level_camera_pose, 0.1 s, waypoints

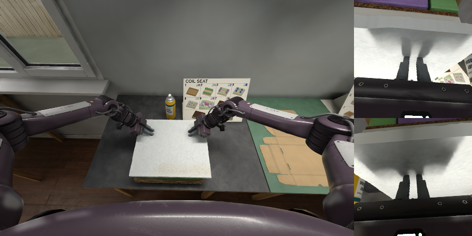R 75 658 380, -59 81 0, -1 0 -100, 13. L -140 657 385, 59 81 -1, 2 -1 100, 14. Base. Head 0 54. Camera 816, 0 81 59, 100 0 0
R519665345441581500499500400013 L465664346559581499502499600014 B500500500 E500500

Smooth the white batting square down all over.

R532665345443582500499499400013 L452664346557582499501500600014 E498500
